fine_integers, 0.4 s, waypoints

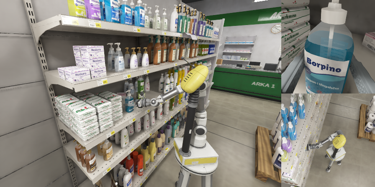R 192 568 1094, 44 88 -18, 90 -45 0, 71. Camera -799 538 1553, 93 -8 -36, -8 -100 0
19216,56752,109423,-16990,-10524,-14222,7147

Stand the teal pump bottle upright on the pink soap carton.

19229,56751,112932,-16965,-10501,-14248,6164
